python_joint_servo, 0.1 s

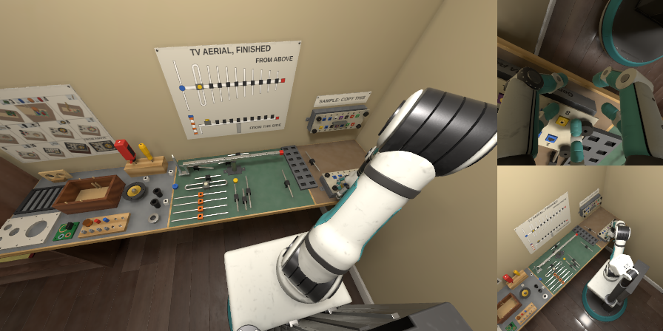R joints 57 19 121 0 40 -117, 304 -371 69, 0 0 -100, 49 87 0, 67, tips 0 -40 147, 38 -12 147, 24 33 147, -31 31 147, -38 -12 147. Torso joints 665. Base. Camera 17 166 758, 63 -14 -77, -23 -97 0
arm.servo_j([0.991, 0.326, 2.111, 0.004, 0.699, -2.047])
arm.gripper.move(0.067)
arm.move_thumb(0.000, -0.040, 0.147)
arm.move_index(0.038, -0.012, 0.147)
arm.move_middle(0.024, 0.033, 0.147)
arm.move_ring(-0.031, 0.031, 0.147)
arm.move_little(-0.038, -0.012, 0.147)
torso.move(0.665)
base.move(0.000, 0.000, 0.000)

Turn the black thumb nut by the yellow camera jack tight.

arm.servo_j([0.981, 0.300, 2.151, 0.000, 0.689, -2.040])
arm.gripper.move(0.061)
arm.move_index(0.039, -0.013, 0.147)
arm.move_middle(0.024, 0.032, 0.147)
arm.move_ring(-0.022, 0.027, 0.146)
